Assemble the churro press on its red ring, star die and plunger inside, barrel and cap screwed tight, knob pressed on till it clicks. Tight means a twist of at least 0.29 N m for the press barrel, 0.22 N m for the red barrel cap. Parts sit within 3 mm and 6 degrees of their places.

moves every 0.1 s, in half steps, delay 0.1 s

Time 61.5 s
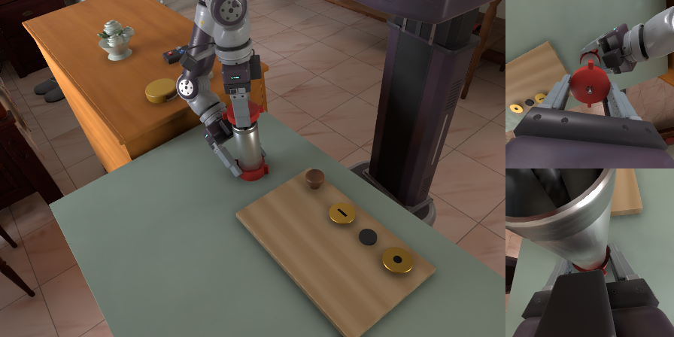C545 R480662414552564443426500432067e483571476 L481624416500600500499500600066e522511426

L504510501
L503510503
L501510501
L501508501
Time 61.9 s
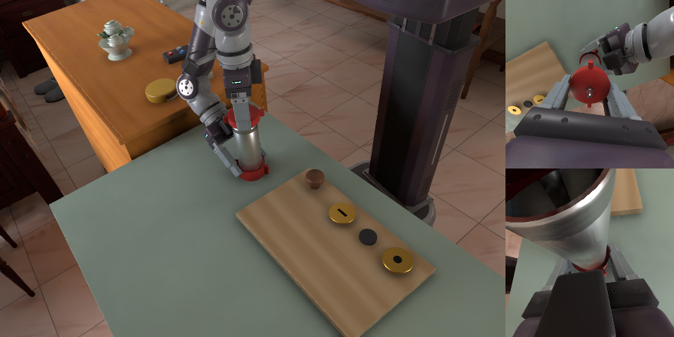C545 R480662414552564443426500432067e483571476 L481626416500600500499500600066e521513426

L503506500
L503506500
L501504501
L501502501
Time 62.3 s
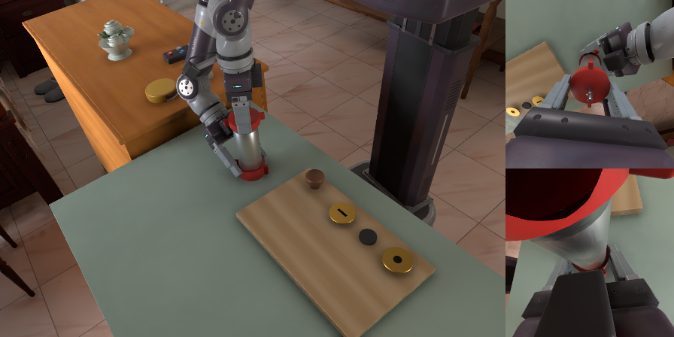C545 R480662414552564443426500432067e483571476 L481628416500600500499500600066e520514426

L501502501
L501502501
L501504501
L501498501
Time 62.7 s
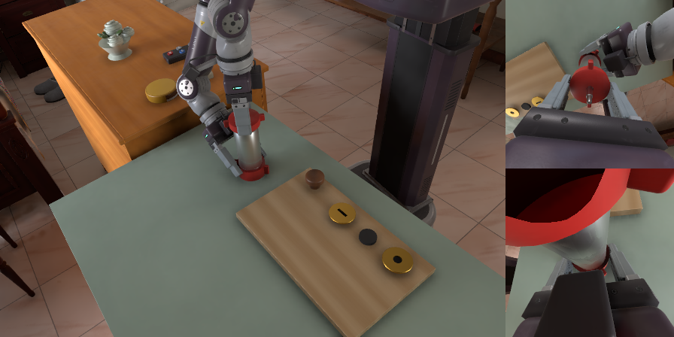C545 R480662414552564443426500432067e483571476 L481629416500600500499500600066e520515426

hold
hold
hold
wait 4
L503500500500514500500
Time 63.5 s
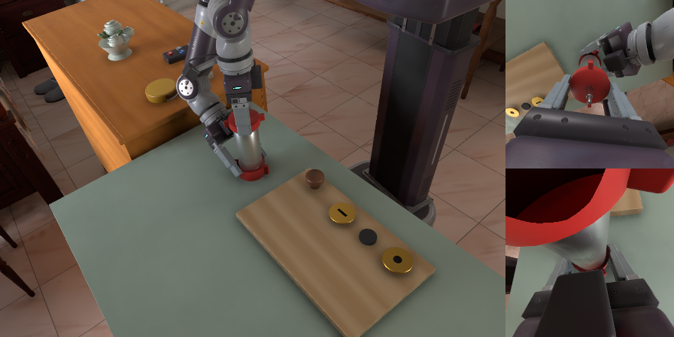C545 R480662414552564443426500432067e483571476 L481629416500600500499500600066e520515426

L503500500500556500500
L501502501500594500500
L501500501500610500500
L503500503500614500500
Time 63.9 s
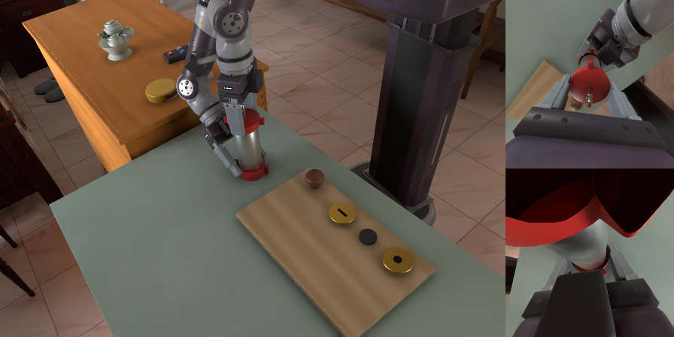C545 R480662414552564443426500433067e483571476 L481629416500600500544500590066e520515426

L503500503500614500500
L503500503500614500500
L504500501500614500500
L504500501500614500500
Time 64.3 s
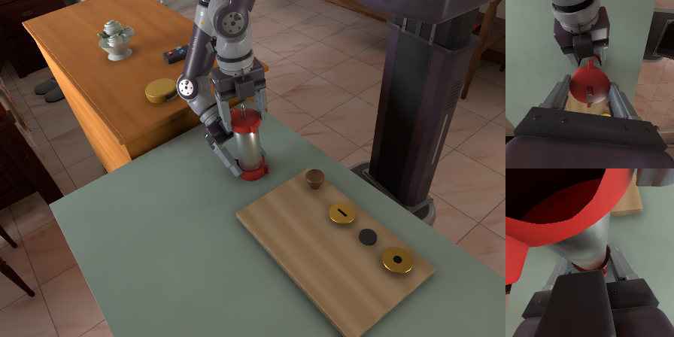C545 R480662414552564443426500432067e483571476 L481629416500600500596500527066e520515426

L503502503501614499500
L503502503500614497500
L503502503499612499500
L504500501500612500500
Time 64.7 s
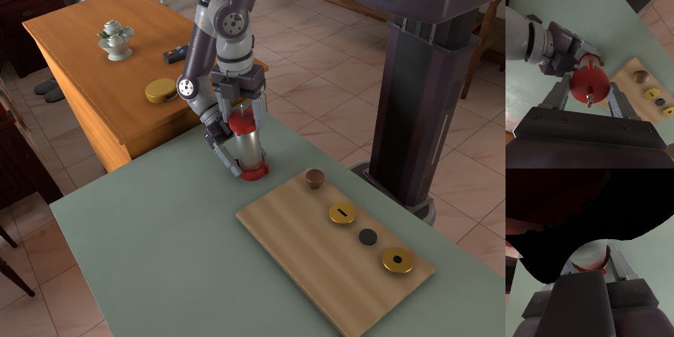C545 R481662414552564443426500432067e483571476 L480629416500600500585500447066e520515426

L504500501500614500500
L504502501499614499500
L504502501499614499500
L504500501499614499500
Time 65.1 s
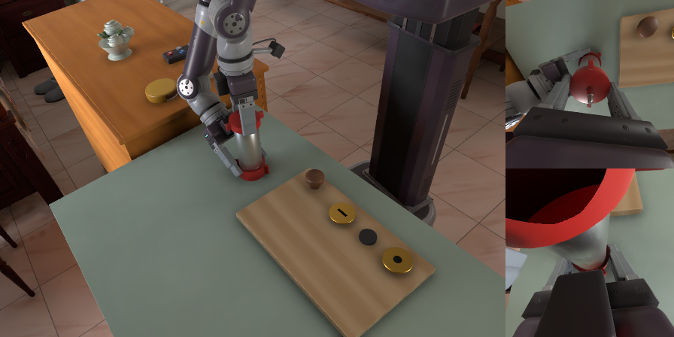C545 R481662414552564443426500432067e483571476 L480629416499600500518500402066e520515426

L504500501499614499500
L504500501499614499500
L506502500499612499500
L504502499499612499500
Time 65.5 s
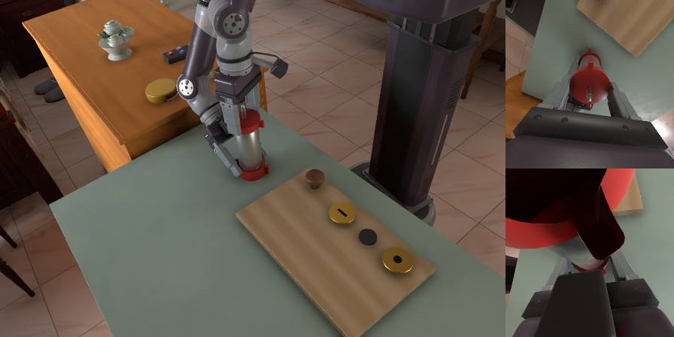C545 R481662414552564443426500432067e483571476 L480629416500600501439500421066e520515426

L504500499499614499500
R501498501 L503500500497614500500
L503502500497614500500
L503500500499614501500
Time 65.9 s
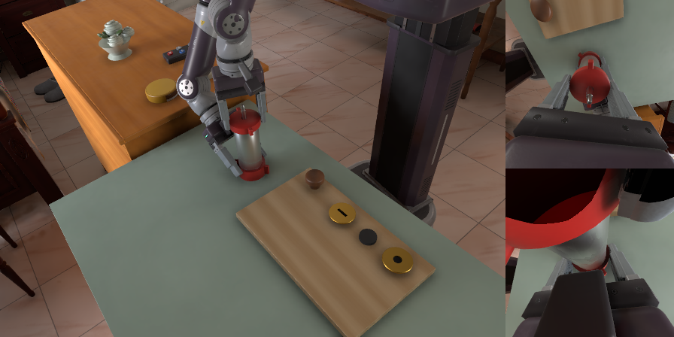C545 R481662414552564444426500432067e483571476 L481629416500600500400500491066e520515426

L503500500500614500500
L503500500500614500500
L503500500500612500500
L503500500499600501500
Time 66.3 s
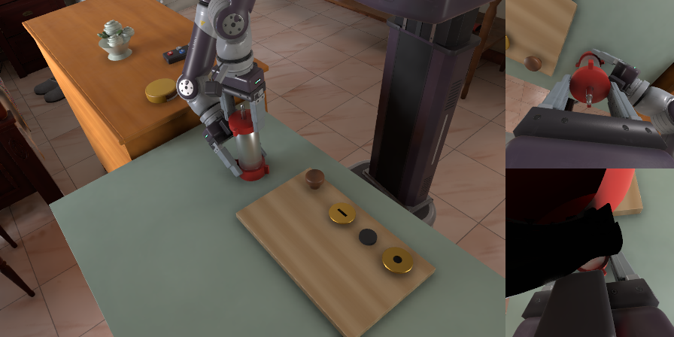C545 R481662414552564444426500432067e483571476 L481629416500600500427500568066e520515426

L503500500500558500500
L503500500500520500500
hold
hold
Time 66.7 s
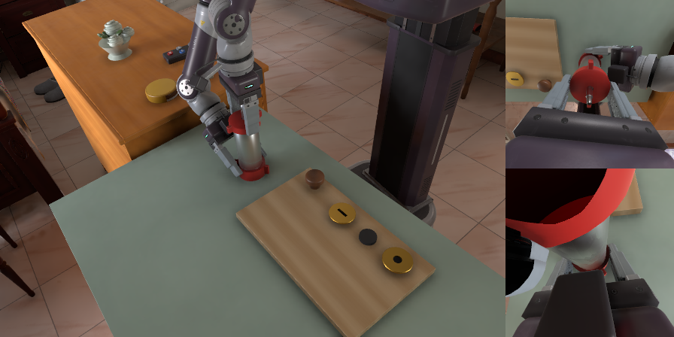C545 R481662414552564443426500432067e483571476 L481629416500600500456500590066e520515426

L501498501500500500527
hold
hold
hold
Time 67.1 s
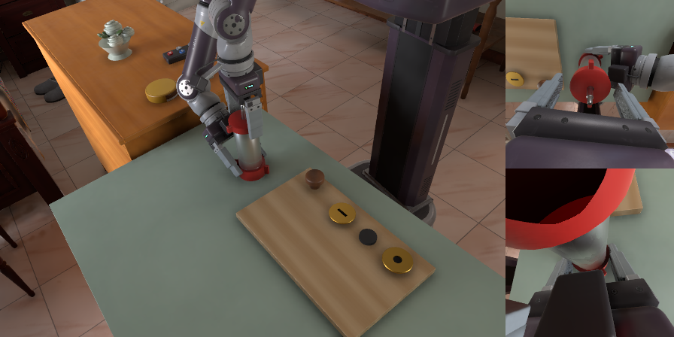C545 R481662414552564443426500432067e483571476 L481629416500600500456500590093e520515426

L501498501500484500500
L501498501500440500500
L501500501500400500500
L503500500500382500500
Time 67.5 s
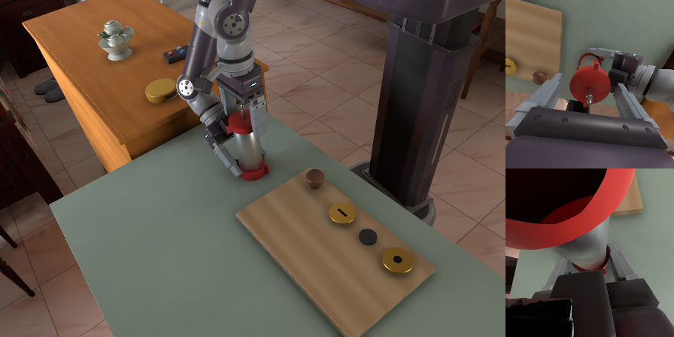C545 R481662414552564443426500432067e483571476 L481629416500600500432500574093e520515426

L503498500500378500500
L501498501500378500500
L501498501500378500500
L501498501500378500500
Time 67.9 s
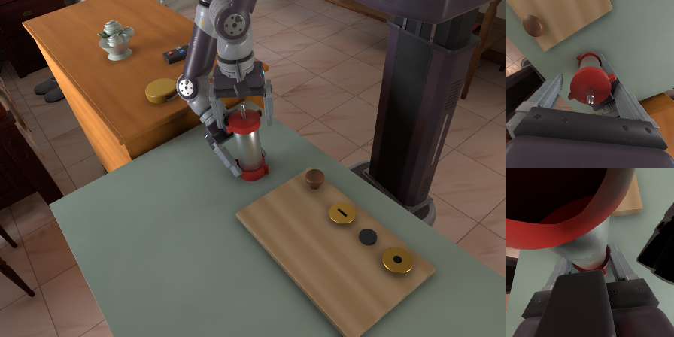C545 R481662414552564443426500432067e483571476 L481630416500600500400500494093e520515426

L501498501500378500500
L501498501500378500500
L501498501501380499500
L501498501501380499500
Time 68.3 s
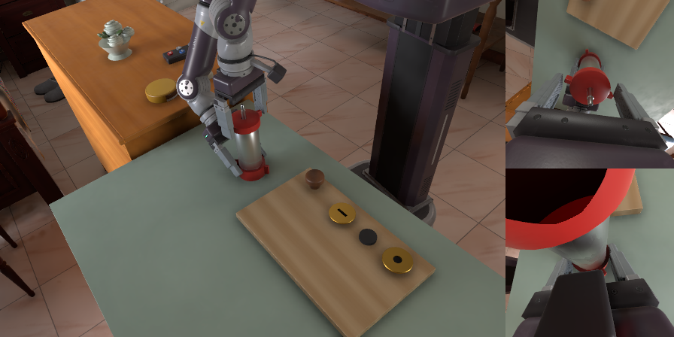C545 R481662414552564443426500432067e483571476 L481630416500600500442500418093e520515426

L501498501500378500500
L501498501500378500500
L501498501500378500500
L501498501500378500500
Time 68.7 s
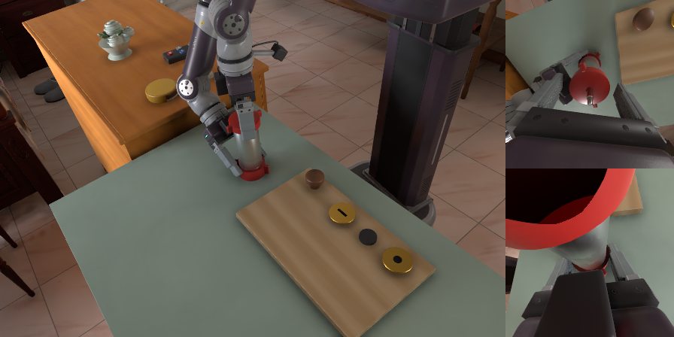C545 R481662414552564443426500432067e483571476 L481630416500600500527500404093e520515426

L501498501500388500500
L503498500500416500500
L503498500500446500469
L501498501500474500500
